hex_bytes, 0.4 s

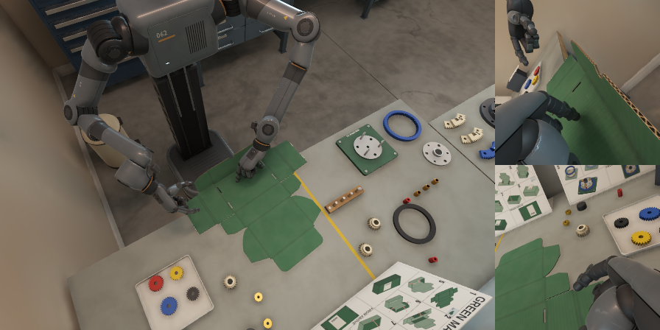R -182 917 362, 72 57 39, 20 36 -91, 52, tips 17 0 123, 28 93 125, 6 44 75, -13 40 67. L 27 1006 502, 14 97 -21, 77 2 63, 67, tips 17 10 123, 29 -103 124, 6 -44 74, -13 -40 65. Base. Camera 1892, 1 88 47, 100 -2 0

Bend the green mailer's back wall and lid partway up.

A16BB78BD93DA51A9D6B77FE7E080080382C7F78008008008008008009348208238008008004C2800800800800800800800800800800800800800800800
